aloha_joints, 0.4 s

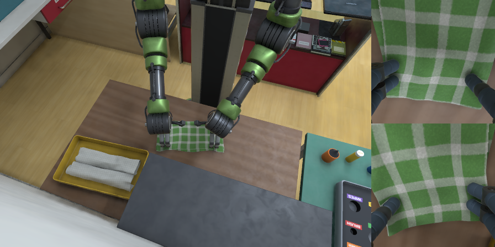R joints -20 8 59 3 -107 5, 380 -106 18, 1 -1 -100, 97 25 0, 86, tips 0 -52 146, 12 51 146, -12 51 146. L joints -20 -2 71 22 -103 33, 326 92 18, 1 0 -100, -97 -25 -1, 85, tips 0 50 146, 12 -51 146, -12 -52 147. Torso joints 833. Base. Camera 763 120 902, -45 -16 -88, -29 96 -2
[-0.344, -0.036, 1.244, 0.376, -1.789, 0.574, 0.67, 0.000, 0.050, 0.146, 0.012, -0.051, 0.146, -0.012, -0.052, 0.147, -0.351, 0.137, 1.038, 0.058, -1.866, 0.094, 0.68, 0.000, -0.052, 0.146, 0.012, 0.051, 0.146, -0.012, 0.051, 0.146, 0.833, 0.000, 0.000, 0.000]

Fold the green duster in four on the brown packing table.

[-0.368, -0.147, 1.352, 0.504, -1.688, 0.790, 0.57, 0.000, 0.044, 0.146, 0.012, -0.044, 0.146, -0.012, -0.044, 0.147, -0.407, 0.173, 0.986, -0.054, -1.851, -0.078, 0.68, 0.000, -0.052, 0.145, 0.012, 0.051, 0.146, -0.012, 0.051, 0.147, 0.832, 0.000, 0.000, 0.000]
